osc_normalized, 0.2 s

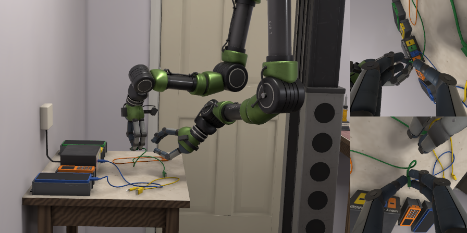R 458 -77 924, -7 15 -99, -46 87 17, 2, tips 0 -10 144, 12 9 146, -12 9 147. L 384 -81 925, 86 -42 -28, -7 45 -89, 17, tips 0 17 145, 12 -17 147, -12 -16 147. Base. Camera 393 1727 1347, -4 -98 -17, -100 3 3

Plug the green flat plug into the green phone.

[0.013, -0.009, 0.010, 0.004, 0.000, 0.244, 1.00, 0.000, 0.000, 0.000, 0.000, 0.000, 0.000, 0.000, 0.000, 0.000, 0.060, -0.063, -0.020, 0.007, -0.009, 0.026, 0.73, 0.000, 0.000, 0.000, 0.000, 0.000, 0.000, 0.000, 0.000, 0.000, 0.000, 0.000, 0.000]
